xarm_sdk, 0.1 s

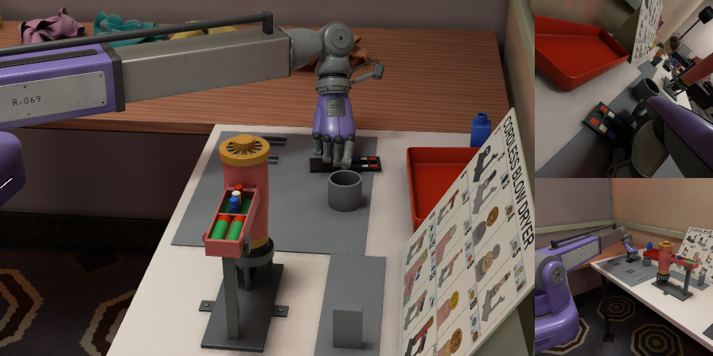R 659 430 -2, -1 3 -100, 32 -95 -3, 24, tips 16 19 106, 16 79 105, 7 36 86, -8 31 78, -18 33 71. Base. Camera 1036 -975 795, -31 82 -49, 94 33 -4
arm.set_servo_cartesian([659.3, 430.2, -1.7, -178.2, -0.1, 18.5])
arm.set_gripper_position(221)
arm.move_thumb(16.1, 18.6, 106.2)
arm.move_index(16.0, 79.2, 105.3)
arm.move_middle(6.6, 36.4, 86.2)
arm.move_ring(-8.3, 31.1, 78.4)
arm.move_little(-18.3, 32.5, 70.6)
base.move(0.0, 0.0, 0.0)

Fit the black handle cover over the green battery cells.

arm.set_servo_cartesian([658.6, 431.3, -3.8, -177.9, 0.0, 18.6])
arm.set_gripper_position(182)
arm.move_thumb(16.7, 22.2, 104.8)
arm.move_index(16.2, 76.5, 104.6)
arm.move_middle(6.6, 36.2, 85.7)
arm.move_ring(-8.3, 31.0, 78.0)
arm.move_little(-18.0, 32.8, 71.2)
